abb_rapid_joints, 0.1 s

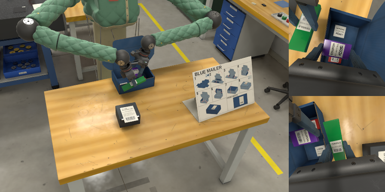R joints 88 45 -105 112 91 -57 -26, 702 -101 122, 0 34 -94, 100 0 0, 40. L joints 74 35 -90 120 75 -68 -5, 604 -45 121, 0 -35 -94, -100 0 0, 84. Torso joints 708. Base. Camera 1864 -550 1177, -67 30 -68, 38 92 4
T_ROB_R: MoveAbsJ [88.4,45.4,-105.3,112.1,90.9,-56.8,-25.6], vmax, fine, tool0;
T_ROB_R: g_MoveTo 39.6;
T_ROB_L: MoveAbsJ [73.8,34.9,-90.4,119.9,75.0,-68.1,-4.8], vmax, fine, tool0;
T_ROB_L: g_MoveTo 84.2;
Set_torso [707.9];
Set_base [0.0,0.0,0.0];

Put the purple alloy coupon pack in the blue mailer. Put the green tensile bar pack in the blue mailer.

T_ROB_R: MoveAbsJ [88.4,45.3,-105.2,111.9,91.2,-57.0,-26.3], vmax, fine, tool0;
T_ROB_R: g_MoveTo 31.9;
T_ROB_L: MoveAbsJ [73.6,34.8,-90.6,121.7,74.0,-68.3,-2.8], vmax, fine, tool0;
T_ROB_L: g_MoveTo 78.2;
Set_torso [707.1];
Set_base [0.1,-0.1,0.0];
